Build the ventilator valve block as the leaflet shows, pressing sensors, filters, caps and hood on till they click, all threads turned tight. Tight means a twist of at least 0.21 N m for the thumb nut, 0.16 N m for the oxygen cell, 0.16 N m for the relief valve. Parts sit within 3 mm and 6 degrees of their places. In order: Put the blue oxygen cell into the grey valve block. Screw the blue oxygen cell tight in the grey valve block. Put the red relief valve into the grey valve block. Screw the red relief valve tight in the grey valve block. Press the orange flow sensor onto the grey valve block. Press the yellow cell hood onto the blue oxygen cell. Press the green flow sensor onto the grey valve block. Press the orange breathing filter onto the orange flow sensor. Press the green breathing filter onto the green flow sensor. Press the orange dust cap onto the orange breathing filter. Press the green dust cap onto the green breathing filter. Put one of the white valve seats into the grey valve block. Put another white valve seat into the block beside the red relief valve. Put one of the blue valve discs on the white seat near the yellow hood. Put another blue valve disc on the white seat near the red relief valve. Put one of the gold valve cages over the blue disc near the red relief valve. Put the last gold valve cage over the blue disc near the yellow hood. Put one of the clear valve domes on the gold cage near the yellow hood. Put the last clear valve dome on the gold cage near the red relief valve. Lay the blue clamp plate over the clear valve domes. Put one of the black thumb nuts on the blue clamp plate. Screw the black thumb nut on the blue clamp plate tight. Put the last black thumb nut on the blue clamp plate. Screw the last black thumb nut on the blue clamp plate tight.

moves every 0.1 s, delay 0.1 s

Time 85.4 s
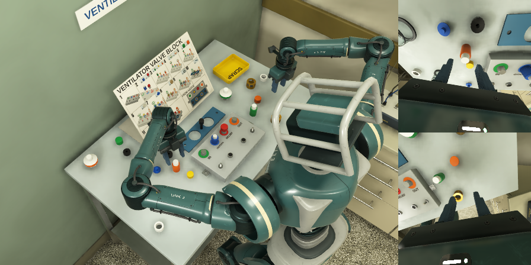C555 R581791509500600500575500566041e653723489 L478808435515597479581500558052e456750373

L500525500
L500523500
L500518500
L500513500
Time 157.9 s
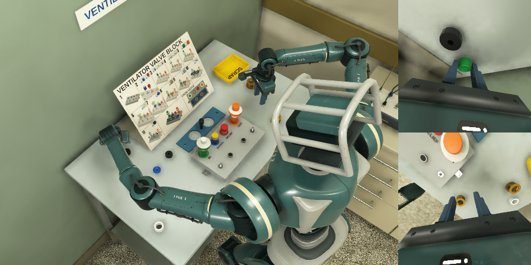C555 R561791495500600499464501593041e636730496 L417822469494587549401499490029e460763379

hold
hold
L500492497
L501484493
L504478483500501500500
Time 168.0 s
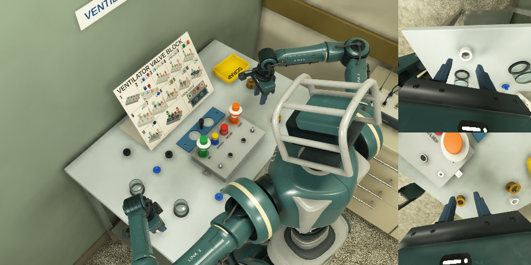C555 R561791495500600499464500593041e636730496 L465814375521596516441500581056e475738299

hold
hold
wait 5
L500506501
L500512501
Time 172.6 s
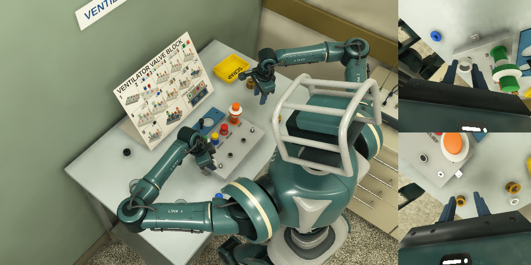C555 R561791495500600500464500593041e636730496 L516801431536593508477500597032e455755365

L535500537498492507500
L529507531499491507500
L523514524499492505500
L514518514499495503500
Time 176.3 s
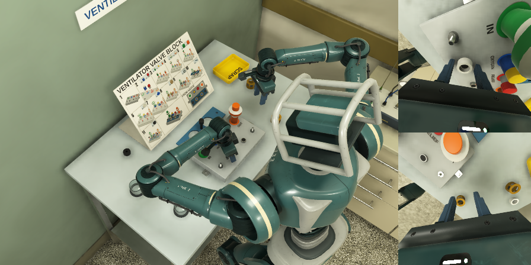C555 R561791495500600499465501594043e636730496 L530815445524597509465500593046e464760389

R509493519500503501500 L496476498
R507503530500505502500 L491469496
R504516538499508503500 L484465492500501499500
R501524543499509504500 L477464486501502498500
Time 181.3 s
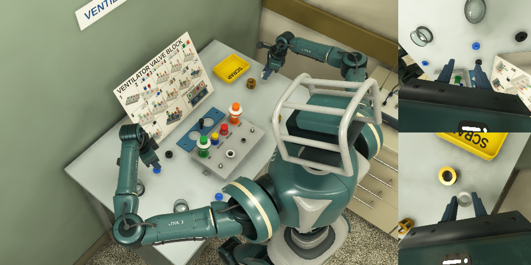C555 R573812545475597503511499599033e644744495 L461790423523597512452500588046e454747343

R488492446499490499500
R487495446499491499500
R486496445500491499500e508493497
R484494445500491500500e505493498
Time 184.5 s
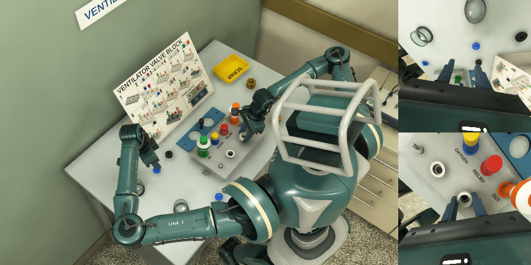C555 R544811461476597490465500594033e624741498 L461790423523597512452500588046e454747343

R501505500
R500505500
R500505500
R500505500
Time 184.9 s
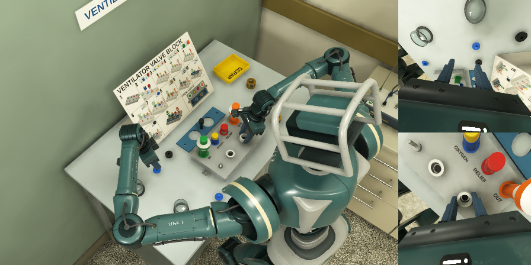C555 R544813461476597490465501594033e624742498 L461790423523597512452500588046e454747343

R500505500
R500506500
R500506500
R500504500
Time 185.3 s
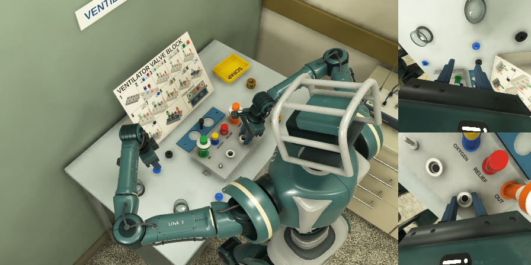C555 R545816461476597490465501594033e624743498 L461790423523597512452500588046e454747343

hold
hold
R500501500500500500513
hold
hold
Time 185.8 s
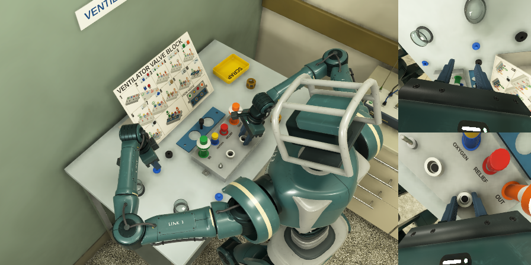C555 R545816461476597490465501594040e624744498 L461790423523597512452500588046e454747343

hold
R499494500500499500492
R499485499
R495478493501498499500
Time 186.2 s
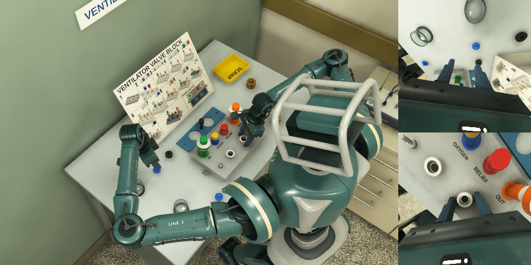C555 R544815461476597490464501593040e624742498 L461790423523597512452500588046e454747343

R489477483502496496500e474483498
R482482470503492495500e457482495
R477492460503488495500
R477499453501486497500
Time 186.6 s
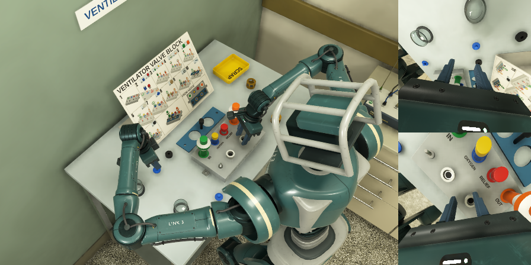C555 R538807450483598492454500589038e609736496 L461790423523597512452500588046e454748343

R478501449499485500500
R480501447498485503500
R480502446497485505500
R481505447497485504500
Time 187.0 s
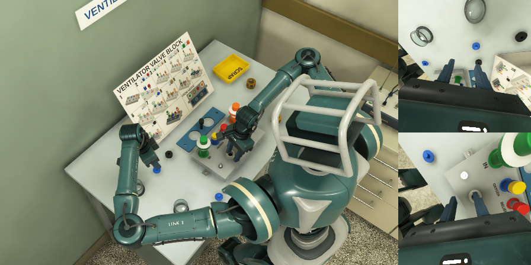C555 R530807431483598487438500579038e590739490 L461790423523597512452500588046e454748343

R483509449497486503500
R484512453498488502500
R484513461499491501500
R485512470500494500500
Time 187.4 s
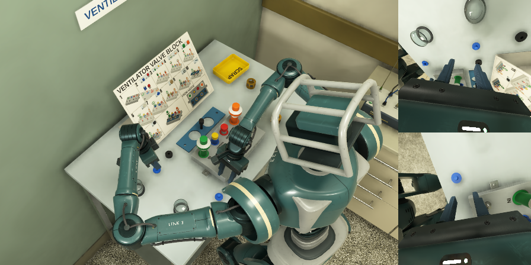C555 R522812409483597480424500565038e574744480 L461790423523597512452500588046e454748343

R487510478
R492507487
R496503494
R499500499
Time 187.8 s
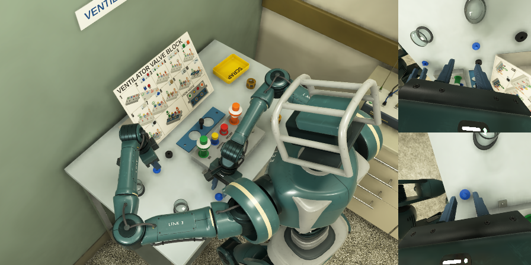C555 R518815403484597480422500563038e569746475 L461790423523597512452500588046e454748343

hold
hold
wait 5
R501505501
R502511501e501503501
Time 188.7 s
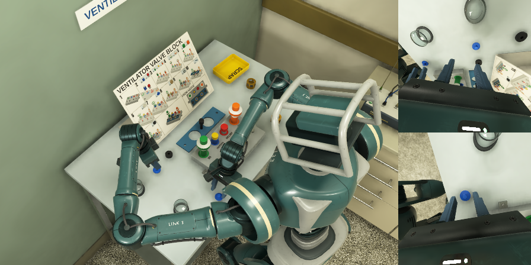C555 R518815403484597480422500563038e569746475 L461790423523597512452500588046e454748343

R502514500e500503500
R500515500
R500513500
R500510500
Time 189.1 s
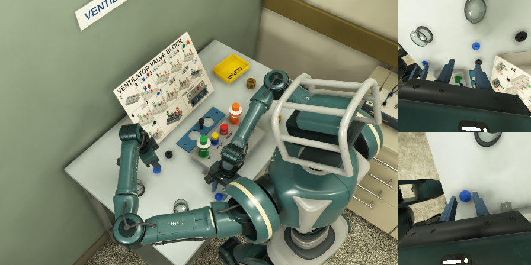C555 R519821403484597480422500563038e568749475 L461790423523597512452500588046e454747343

hold
hold
hold
R500500500500500500471
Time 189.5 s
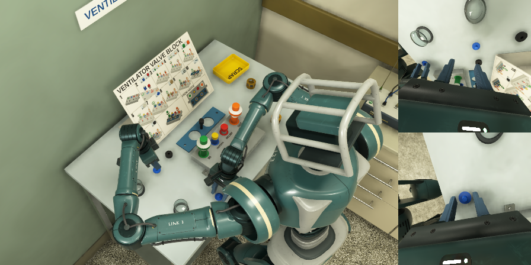C555 R519822403484597480422500563038e568749475 L461790423523597512452500588046e454747343

hold
hold
hold
hold
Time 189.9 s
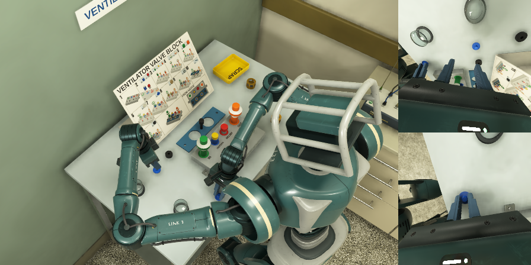C555 R519822403484597480422500563011e568749475 L461790423523597512452500588046e454747343

hold
hold
R500500500500500500497
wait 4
R502492502
R504483505
R507476511499501500500
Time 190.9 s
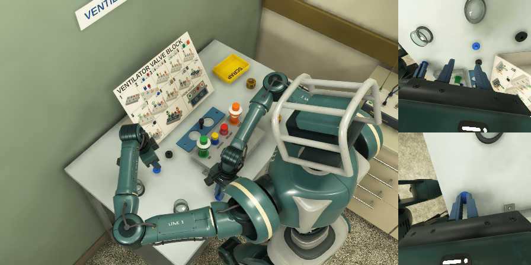C555 R520819404484597480422500563010e569747476 L461790423523597512452500588046e454747343

R510473517499502501500
R510469525498505502500
R508468531497507503500
R508475539498506501500
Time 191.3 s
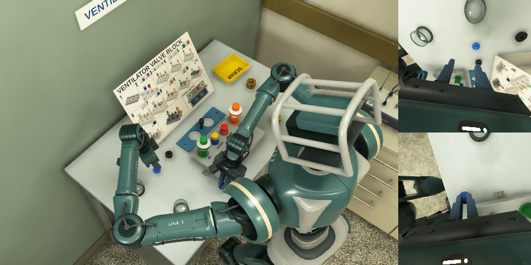C555 R523808411481596479425500567010e580741484 L461790423523597512452500588046e454747343

R510485544499504499500
R511493548501505498500
R512499547502507498500
R511503542502509498500
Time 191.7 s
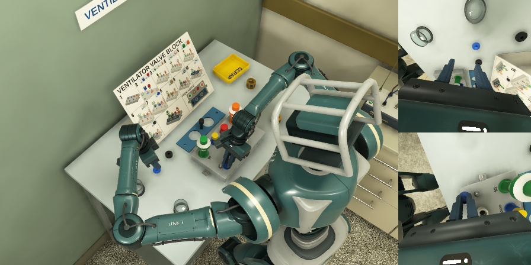C555 R527802430479596480431500572010e595739492 L461790423523597512452500588046e454747343

R508504534502510498500
R506507524501508499500
R504510516501505500500
R503508508
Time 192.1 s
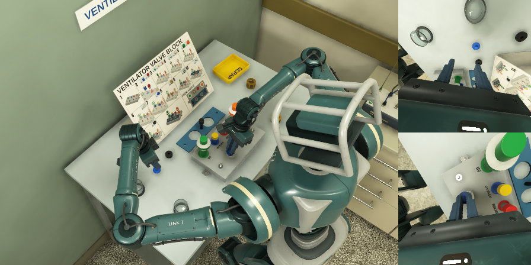C555 R531805443479596484441500581010e603740495 L461790423523597512452500588046e454747343

hold
hold
hold
hold
hold
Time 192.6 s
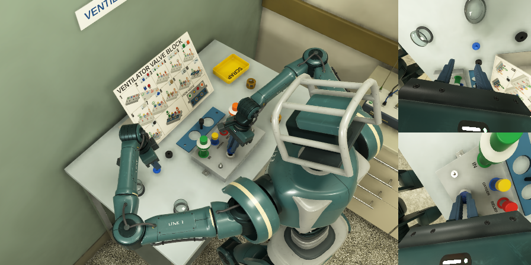C555 R531806444479597485441500581010e604740495 L461790423523597512452500588046e454747343

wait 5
R499501500
R499503499499500499500
R499505499
R500505500
R500505500
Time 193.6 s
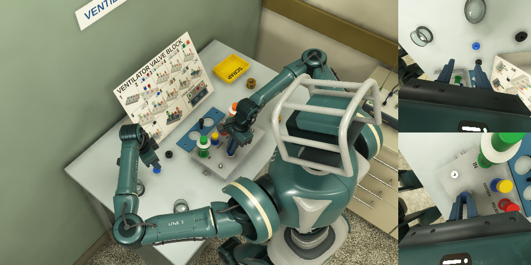C555 R530808444480597484441501581010e603741495 L461790423523597512452500588046e454747343

R500505500
R500505500
R500505500
R500506500e499499500
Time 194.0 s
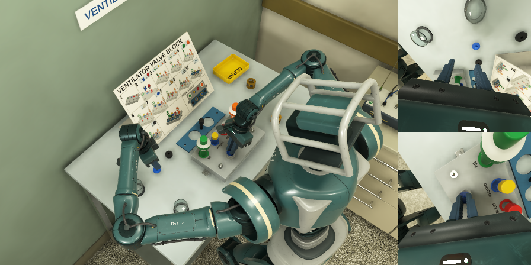C555 R530810444480597484441501581010e603742495 L461790423523597512452500588046e454747343

R500506500
R500504500
hold
hold
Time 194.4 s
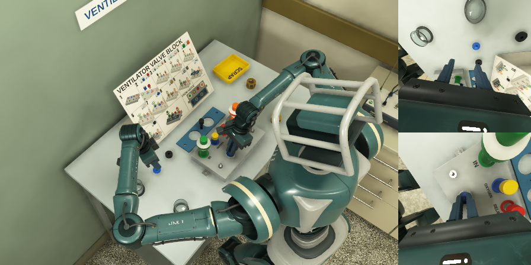C555 R530811444479597484441501581010e602742495 L461790423523597512452500588046e454747343

R500500500
hold
hold
hold
R500500500500500500514
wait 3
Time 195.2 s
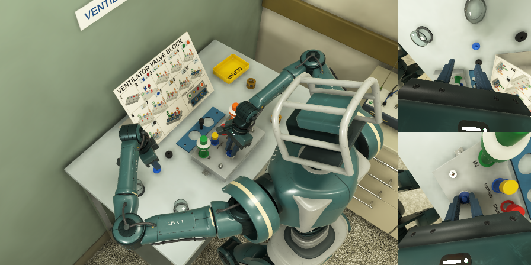C555 R530811444480597484441501581024e602742495 L461790423523597512452500588046e454747343

R501497501 L498500499500500501491
R504490502 L492501498499498502500
R510483506 L489506500498496504500
R519479514501500499500 L494517508496494507500
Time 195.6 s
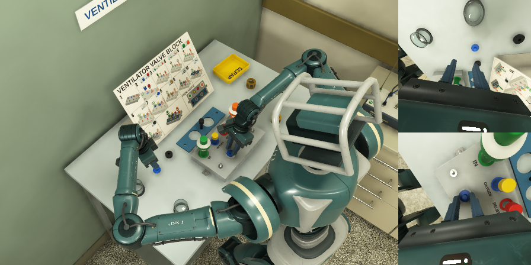C555 R533806445480597484441501581024e605740496 L458792423518598511448500586037e454747343

R529479522502499498500 L501527516495493509500
R538482528503498496500 L504531523493494511500
R542485532503498496500 L503530523493495511500
R542490535503498496500e550492500 L500530517494497509500
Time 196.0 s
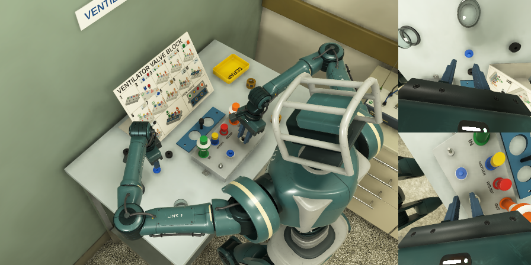C555 R549799458484598488439500580024e622735498 L459804432503600502441500581037e453750354

R541493537502498498500e553495496 L498529509496499505500
R541494537500498500500 L498525503
R541493537499499501500 L499517501500501501500
R541491536498500502500 L500509500
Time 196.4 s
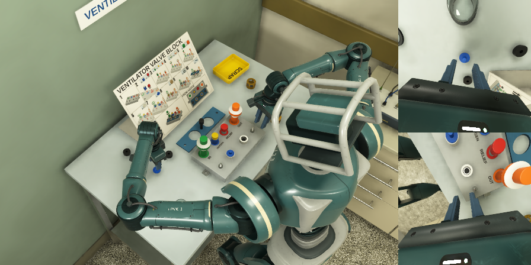C555 R566796473484598487438500578024e646735494 L458813434500600500442500581037e454753359

R541489534498501502500
R541487531498502502500
R540486528499502502500
R537490523499502501500
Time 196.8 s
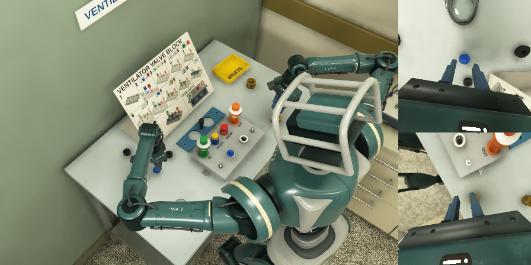C555 R581791484480597485439499580024e667738485 L458814433500600500442500581037e454754359

R532495519499502500500
R524500515499502500500
R516502511
R508502505
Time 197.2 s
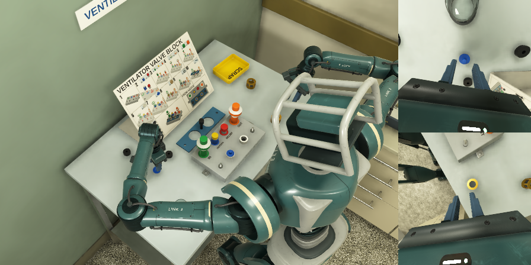C555 R591790491479596485442500581024e676740478 L458814433500600500442500581037e454754359

R502501501
hold
hold
L500505500
L501510501500499500500
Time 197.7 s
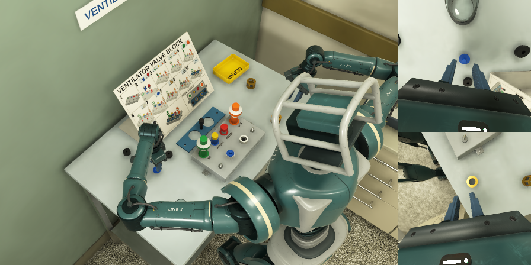C555 R592791491479597485442500581024e676740478 L458814433500600500442500581037e454754359

L501514501
L501515500
L500514499
L500510500
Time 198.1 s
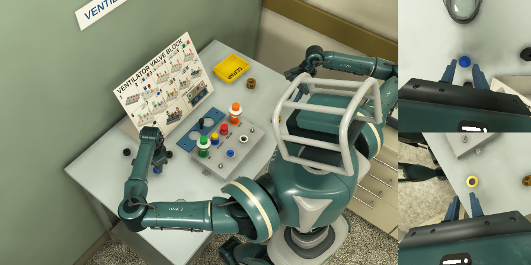C555 R592791491479597485442500581024e676740478 L458820433500600500441500581037e454756360

L500505500
L500502500
hold
L500500500500500500471
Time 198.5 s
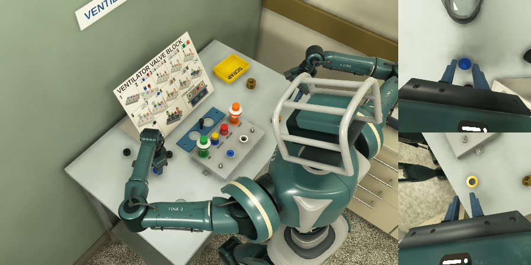C555 R592790491479597485442500581024e676740478 L458822433500600500441500581037e455757360

hold
hold
hold
hold
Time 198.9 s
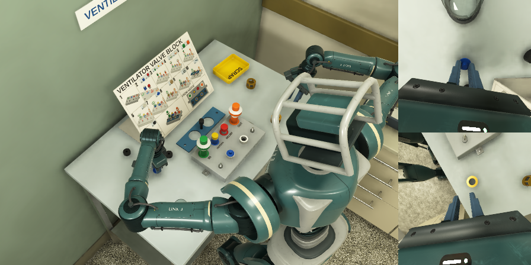C555 R592790491479597485442500581024e676740478 L458822433500600500441500581011e455757360

hold
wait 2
L501490502
L504479504
L510468508
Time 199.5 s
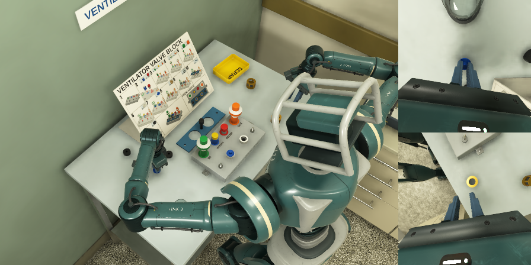C555 R592790491479597485442500581024e676740478 L458819434500600500441500581011e454755360

L515463511500500499500
L520458516501501499500e500483517
L524455520501501498500
L529458524502502497500
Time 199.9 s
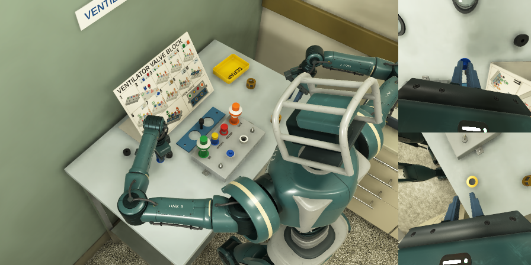C555 R592790491479597485442500581024e676740478 L465803439501600501442499581011e454749366

L533464528502503496500
L538475533503504494500
L542486536504504493500
L546494536505503493500
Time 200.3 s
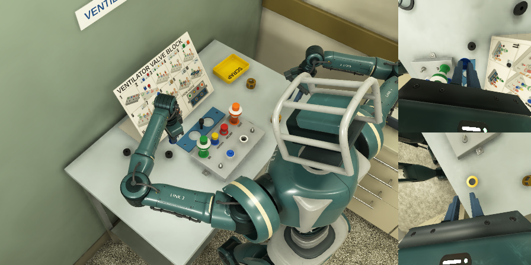C555 R592791491479597485442500581024e676740478 L480790451508600504446501584011e458746379

L547497534504502495500
L550495527
L552493519500502500500
L554492506499505503500
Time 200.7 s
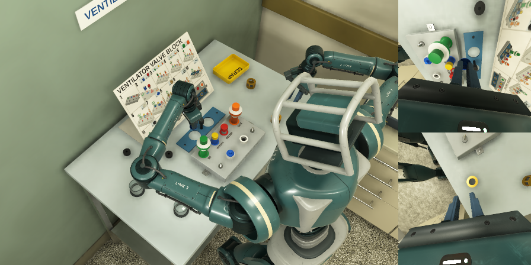C555 R592791491479597485442500581024e676740478 L500788464513599508448500585011e465746394

L554493496498507505500
L553500490497508506500
L552509489496509506500
L549520492497508505500
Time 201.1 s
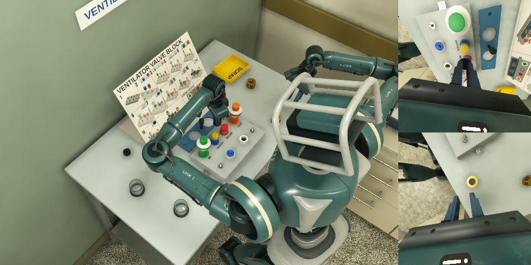C555 R592790491479597485442500581024e676740478 L522787462506600503457500590011e473744405

L545528496498506504500
L536531501499504503500
L529530504
L520526505
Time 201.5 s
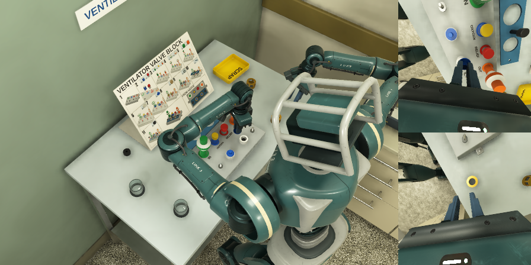C555 R592791491479597485442500581024e676740478 L541799462500600500464500593011e483749414

L514520504
L508511502
hold
hold
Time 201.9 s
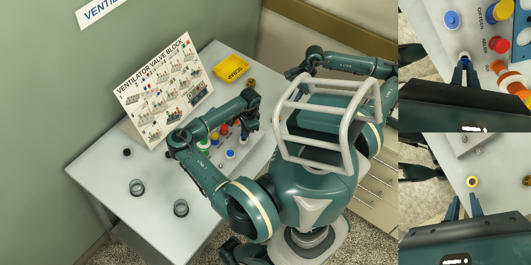C555 R592790491479597485442500581024e676740478 L545805463500600500464500593011e486752416

hold
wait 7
L499501500
L499504500500501501500
L499506500
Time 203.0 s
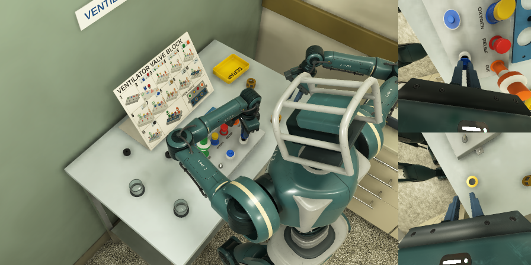C555 R592790491479597485442500581024e676740478 L544806463500600500464500593011e486752416

L500506500500500501500
L499505500
L500506500
L499506500
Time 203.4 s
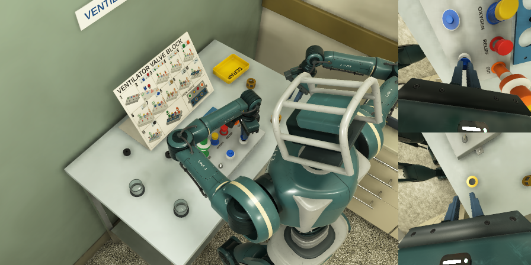C555 R592790491479597485442500581024e676740478 L544808463499600500464500593011e486753416

L500506500
L500506500
L500506500
L500505500
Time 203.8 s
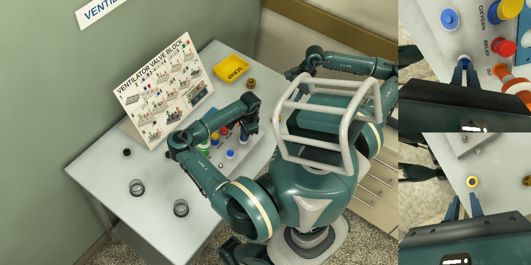C555 R592790491479597485442500581024e676740478 L544811463499600500464500593011e486754416

hold
hold
L500500500
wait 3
L500500500500500500513
hold
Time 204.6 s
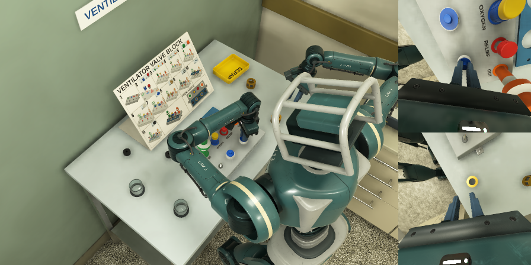C555 R592791491479597485442500581024e676740478 L544811463499600500464500593013e486755416

hold
hold
R499502501500500500540 L500497500
R496507503500499500500 L498489499
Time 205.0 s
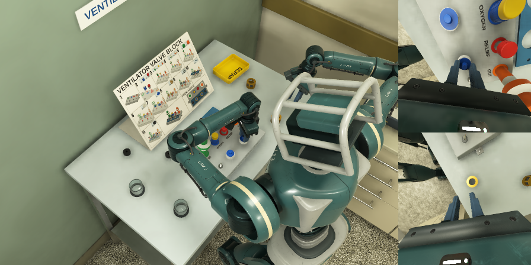C555 R592791491479597485442500581028e676740478 L544810463499600500464500593024e486754416

R491515505 L494481496
R485524508501499500500 L486477488500498500500
R482531507 L479478479500496500500
R483533503500500500500 L474485468499495500500
